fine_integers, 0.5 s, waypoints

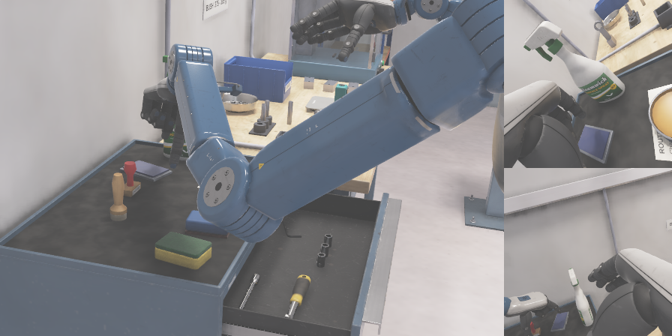R 829 -7 1301, -3 81 -58, 97 17 19, 136, tips 21 -15 175, 30 148 177, 6 149 178, -18 150 173, -40 147 146. L 914 343 1056, 15 13 -98, -95 28 -10, 88, tips 21 8 176, 21 -141 178, 9 -62 106, -14 -57 94, -30 -56 85. Camera -553 1012 1631, 79 -49 -36, -50 -86 5
82908,-723,130104,-14339,-18945,-9484,13630,2123,-1549,17527,2993,14845,17698,562,14916,17795,-1780,14969,17269,-3987,14701,14587,91388,34343,105568,-17717,23552,213,8834,2118,810,17641,2120,-14132,17798,892,-6176,10556,-1409,-5719,9402,-3011,-5581,8484

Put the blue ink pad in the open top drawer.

82914,-758,130113,-14331,-18947,-9500,13630,2119,-1547,17527,2995,14843,17699,560,14914,17796,-1782,14967,17270,-3989,14700,14588,98428,37061,105072,-24600,18577,1,8837,2139,837,17645,2133,-14135,17800,892,-6170,10559,-1416,-5720,9393,-3054,-5567,8445
